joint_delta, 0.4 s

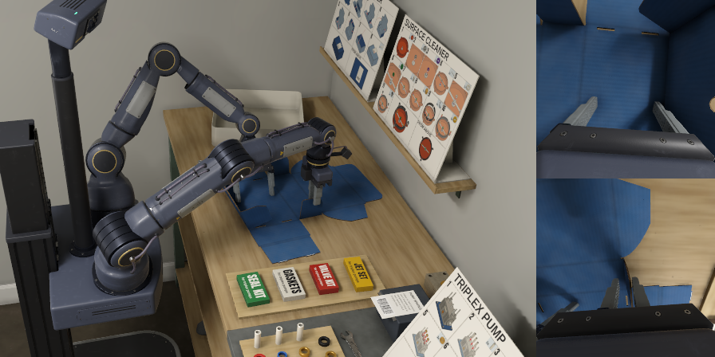R joints -19 66 5 35 -24 87 18, 639 -28 930, 0 0 -100, 10 -100 0, 22. L joints -8 36 -2 97 1 45 -79, 493 101 877, 4 -34 -94, -99 -10 0, 100. Torso joints 459. Base. Camera -1 -1622 2102, 25 80 -54, 96 -27 4

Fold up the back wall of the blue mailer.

R500502500500500499501487 L504512500503499487496501 T499 B500500500
